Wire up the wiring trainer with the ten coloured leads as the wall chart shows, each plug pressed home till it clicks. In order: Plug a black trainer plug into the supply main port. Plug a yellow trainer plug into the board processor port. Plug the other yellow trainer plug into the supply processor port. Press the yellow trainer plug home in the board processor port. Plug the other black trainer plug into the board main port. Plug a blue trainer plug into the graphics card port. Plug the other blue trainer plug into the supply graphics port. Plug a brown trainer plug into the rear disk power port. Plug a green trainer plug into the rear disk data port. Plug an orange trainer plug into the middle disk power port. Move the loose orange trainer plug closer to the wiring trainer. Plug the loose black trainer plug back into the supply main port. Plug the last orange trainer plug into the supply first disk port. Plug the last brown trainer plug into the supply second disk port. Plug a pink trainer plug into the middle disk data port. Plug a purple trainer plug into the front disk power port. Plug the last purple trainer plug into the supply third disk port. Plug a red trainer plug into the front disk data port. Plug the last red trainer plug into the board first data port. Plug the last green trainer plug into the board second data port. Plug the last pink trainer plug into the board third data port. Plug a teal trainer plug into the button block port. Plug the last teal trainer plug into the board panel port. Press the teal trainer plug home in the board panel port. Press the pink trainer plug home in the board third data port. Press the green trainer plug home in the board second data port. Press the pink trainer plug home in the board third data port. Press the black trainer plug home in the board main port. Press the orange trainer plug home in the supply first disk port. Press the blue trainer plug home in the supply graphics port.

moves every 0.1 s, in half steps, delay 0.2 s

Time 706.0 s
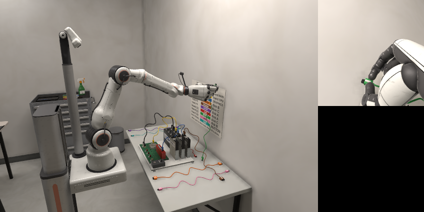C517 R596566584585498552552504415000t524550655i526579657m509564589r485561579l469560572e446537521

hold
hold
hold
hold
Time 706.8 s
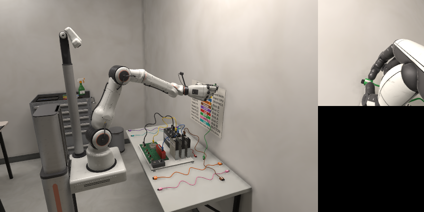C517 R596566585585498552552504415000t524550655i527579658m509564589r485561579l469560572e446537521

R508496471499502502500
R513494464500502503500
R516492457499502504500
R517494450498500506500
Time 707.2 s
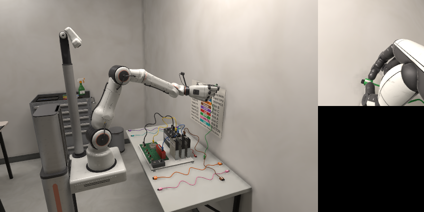C517 R597566581586499551551503414000t524550655i527579658m509564589r485561579l469560572e446537520

R518494442498498509500
R520492437496496512500t503512494i501489494
R521492432494492513500t503514493i501488493
R519492428493488515500t504516492i502486492
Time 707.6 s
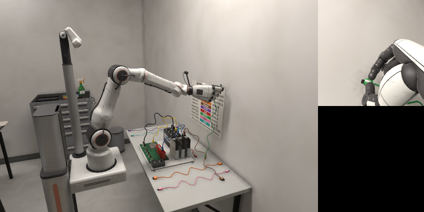C517 R602566571586503551551505414000t524550655i527579658m509564589r485561579l469560572e445536516

R517494421492484517500t503518491i503485491
R516492416492482517500i503484491
R512494415490478515500
R506494415489474514500
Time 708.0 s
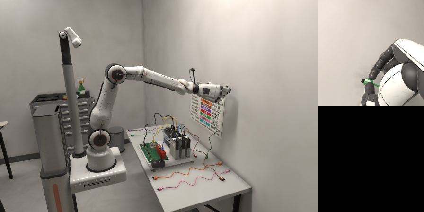C517 R606565556580515558558506419000t525550655i526579657m509564589r485561579l469560572e442534509

R497494413488472511500
R492496414488472508500
R486502418489470507500
R482500419490470503500
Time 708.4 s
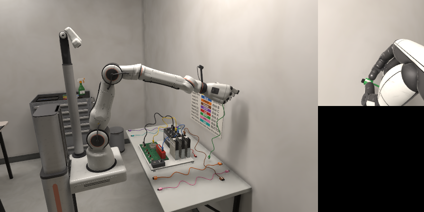C517 R608565540566527570571507430000t525550655i526579657m509564589r485561579l469560572e440532502

R475500419493468499500
R468502421496468499500t503517491i503486492
R460504425497468498500t503518491i503485492
R455506431498470496500t503518490i503484491
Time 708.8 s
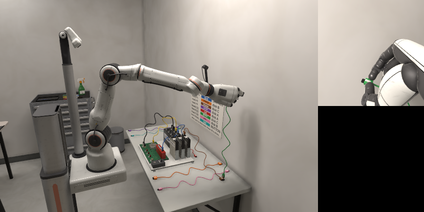C517 R604566523548534581585505447000t525550656i526579657m509564589r485561579l469560572e442533496

R450508437501472496500
R447508445504476495500
R445510454505480497500
R444512461507482498500
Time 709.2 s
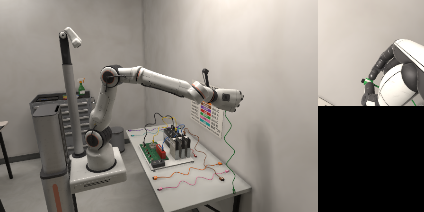C517 R594567508531535589594502467000t525550655i526579657m509564589r485561579l469560572e444534490

R451512469507488498500
R456510472506492499500
R459508478506496502500
R464508484
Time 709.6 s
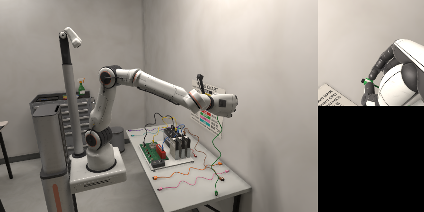C517 R582569499522530593597500477000t525550655i526579657m509564589r485561579l469560572e443534486

R470506489502500504500
R479506491
R485502493502500501500
R490502497
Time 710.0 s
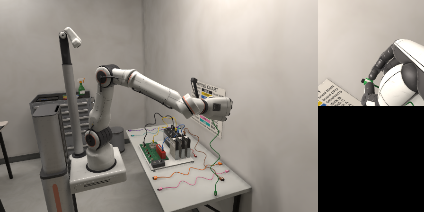C517 R575571495521528594597502478000t525550655i526579657m509564589r485561579l469560572e439533486

hold
hold
hold
hold
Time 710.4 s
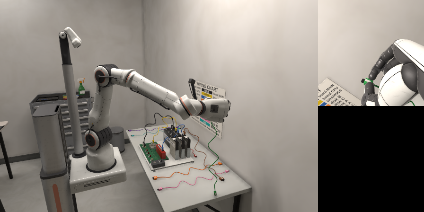C517 R572572494521527594597503477000t525550655i526579657m509564589r485561579l469560572e438533486

hold
R498498503
hold
hold
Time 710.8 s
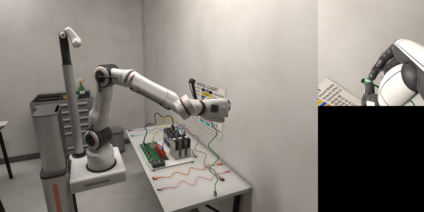C517 R573572494521527594597503478000t525550655i526579657m509564589r485561579l469560572e438533486

hold
R499504507497498500500
R499510517496496499500
R502520530494494495500
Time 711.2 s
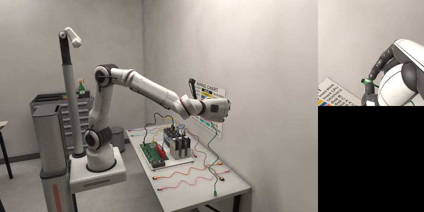C517 R573572494521527594597503478000t525550655i526579657m509564589r485561579l469560572e438533487

R504528544491492493500
R506538566483490492500
R507544585476490491500
R504542595470492496500
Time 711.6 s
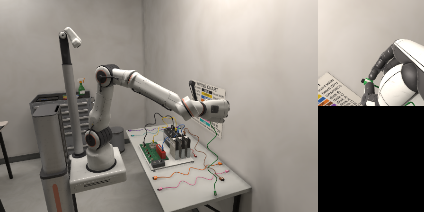C517 R573576500518531593598499482000t525550655i526579657m509564589r485561579l469560572e439533487

R501538598465496503500
R496538599462496506500
R495542596462496506500
R492548593462496506500
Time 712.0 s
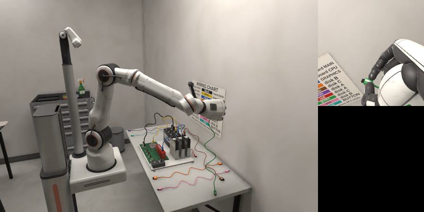C517 R574587519512550586599494489000t525550655i526579657m509564589r485561579l469560572e438532492

R490554587459496506500
R489556578458496505500t501519490
R490556571458496505500
R492550555463496504500
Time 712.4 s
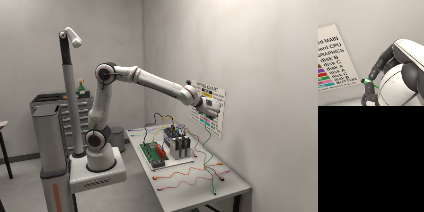C517 R573597536507569572600496494000t525550655i526579657m509564589r485561579l469560572e436531497

R493540541468498502500
R493528528476498501500
R494520521482498501500
R497510508
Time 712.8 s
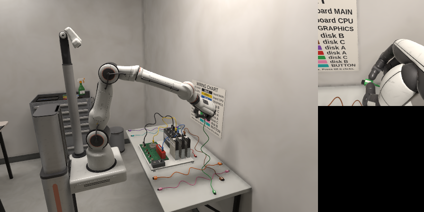C517 R571611550502588547600498498000t523550655i526579658m509564589r485561579l469560572e437532501

R497502500497500500500t504516491i503485491
Rt504515492i502487492m500500499
Rt503510495i501491495
Rt503509495i502492496
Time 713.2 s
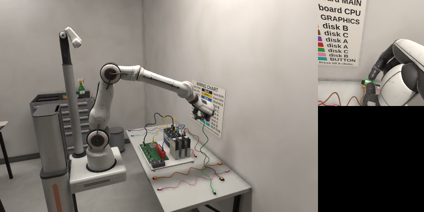C517 R570614552502592539600499499000t523550655i526579658m509564589r485561579l469560572e438532503

hold
hold
R498496496
hold
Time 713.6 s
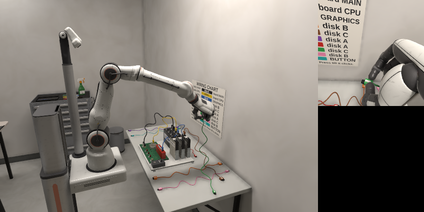C517 R570614552502592539600499499000t524550655i526579658m509564588r485561579l469560572e438532503

hold
hold
Rt502510495i501491495m500500501
hold
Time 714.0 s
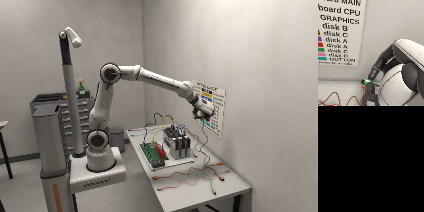C517 R570614552502592539600499499000t524550655i526579658m509564588r485561579l469560572e438532503

R497500500t502511495
R496504505497498498500
R497510510492494497500
R495516516485488490500
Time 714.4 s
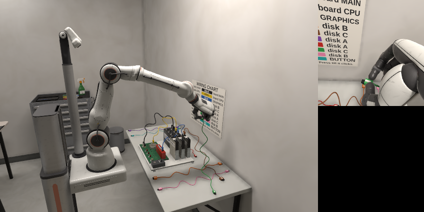C517 R570614552502592539600499499000t524550655i526579658m509564589r485561579l469560572e438532503

R494520518478482485500
R492516514480482487500t502512494i502490494
R491514511482486488500t502514493i502488493
R490516510480482484500t503514493i503487493
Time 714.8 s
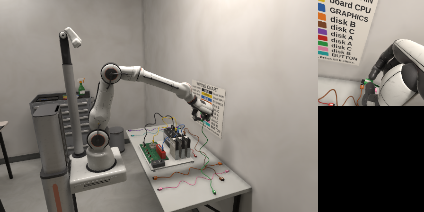C517 R570617554504595532600494506000t524550655i526579658m509564589r485561579l469560572e438532504

R486520514473476479500t503515492
R484524513469472478500t503516492i503486492
R483522515469470478500t503517491i502484491
R484522513470470476500t503518491
